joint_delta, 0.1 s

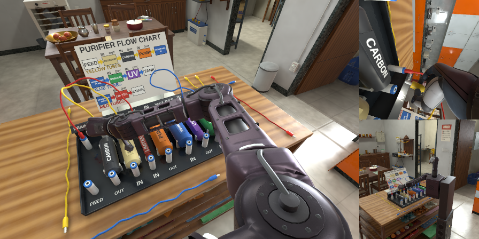R joints 74 43 -98 99 2 -32 24, 622 -94 149, 79 -20 -58, 34 93 13, 3, tips 14 28 90, 16 48 91, 5 37 53, -8 36 47, -18 35 43. Torso joints 753. Base. Head -41 46. Camera 113 -54 615, 53 -45 -72, -65 -76 0

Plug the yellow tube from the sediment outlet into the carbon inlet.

R486454508375494577495497t503519489i504482487m500500500r500499500l500500500 B500500500
